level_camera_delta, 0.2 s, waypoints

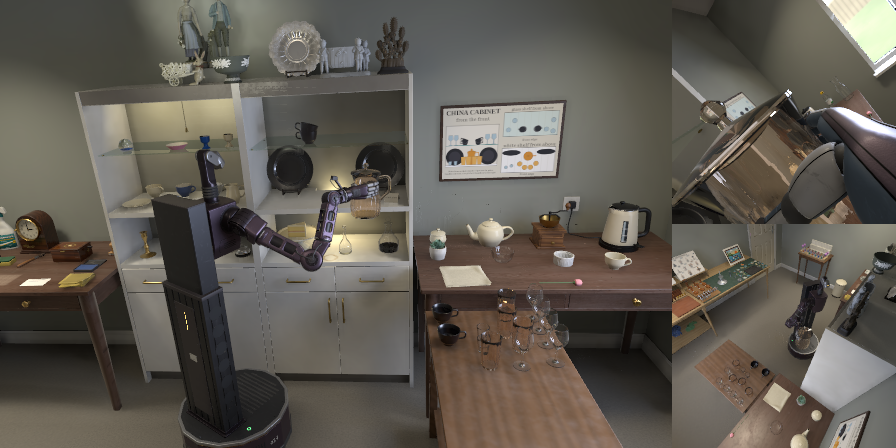R 93 548 1955, 31 2 95, 95 -7 -31, 81, tips 13 -12 102, 17 97 99, 3 94 103, -11 94 100, -25 97 79. Base. Camera 1790, -2 35 94, 100 6 0

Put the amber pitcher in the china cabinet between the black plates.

R500498498500500500499t502535503i502488504m503488502r501491503l499500500 B501528505
